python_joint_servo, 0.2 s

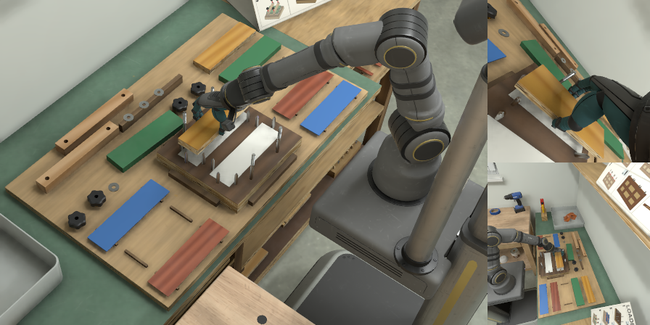R joints -49 14 -23 121 -43 19 66, 467 162 106, 0 -3 -100, 100 -1 0, 49, tips 12 9 104, 18 70 105, 4 71 105. Torso joints 495. Base. Camera -186 1043 1326, 34 -53 -78, -80 -59 6
arm.servo_j([-0.851, 0.239, -0.400, 2.108, -0.748, 0.332, 1.146])
arm.gripper.move(0.049)
arm.move_thumb(0.012, 0.009, 0.104)
arm.move_index(0.018, 0.070, 0.105)
arm.move_middle(0.004, 0.071, 0.105)
torso.move(0.495)
base.move(0.000, 0.000, 0.000)

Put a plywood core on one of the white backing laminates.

arm.servo_j([-0.865, 0.264, -0.416, 2.114, -0.773, 0.309, 1.184])
arm.gripper.move(0.034)
arm.move_thumb(0.017, 0.044, 0.095)
arm.move_index(0.017, 0.048, 0.101)
arm.move_middle(0.003, 0.058, 0.103)
